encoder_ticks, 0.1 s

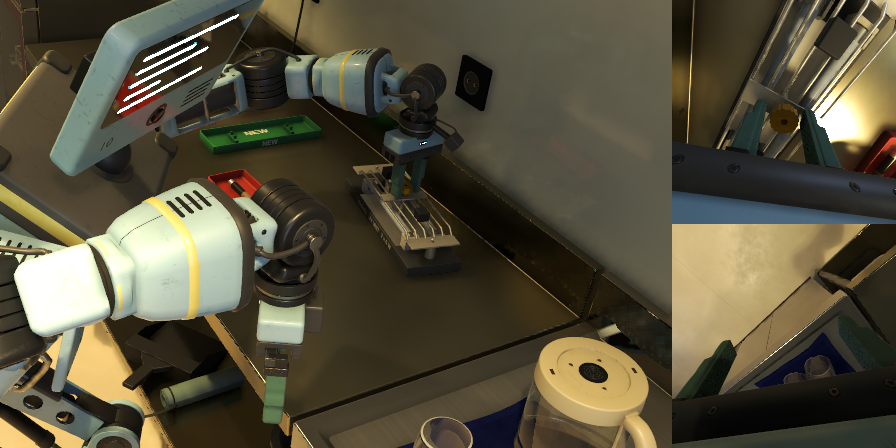R joints 24 129 33 110 131 -91 36, 424 -338 211, 0 0 -100, 0 100 0, 110. L joints 140 40 -93 63 -83 99 -30, 647 350 89, 0 0 -100, -80 -60 0, 37. Torso joints 248. Base. Camera 415 -1079 881, 6 85 -53, 99 -1 11
2322,3513,2429,3300,3539,1014,2461,110,3637,2505,990,2770,1099,3177,1707,37,248,0,0,2048

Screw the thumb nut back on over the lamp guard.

2323,3513,2429,3300,3539,1014,2461,110,3654,2505,958,2771,1119,3164,2018,37,247,0,0,2048
